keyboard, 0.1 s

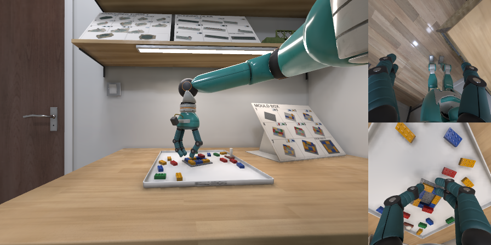R 12 110 450, -2 100 2, -81 -2 58, 21, tips 0 -19 146, 12 19 147, -12 18 147. L -377 -57 59, 0 100 0, 70 0 72, 126, tips 0 75 145, 12 -74 147, -12 -74 147. Base. Head -46 0. Camera 162, 0 0 100, 100 0 0

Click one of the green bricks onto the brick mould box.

R> a12 f2 s15 e9 x1
